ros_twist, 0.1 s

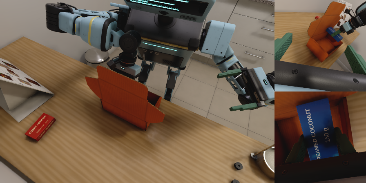R 451 -94 924, 33 -6 -94, -18 -98 0, 56. L 444 286 1062, 40 -89 -21, -86 -45 24, 110. Base. Camera 864 93 1474, -60 -17 -78, -32 95 4

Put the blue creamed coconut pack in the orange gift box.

right_twist: {linear: {x: 0.003, y: -0.001, z: -0.066}, angular: {x: 0.00, y: 0.00, z: 0.00}}
right_gripper: {position: 0.046}
left_twist: {linear: {x: 0.000, y: 0.000, z: 0.000}, angular: {x: 0.00, y: 0.00, z: 0.00}}
left_gripper: {position: 0.110}
cmd_vel: {linear: {x: 0.000, y: 0.000}, angular: {z: 0.00}}
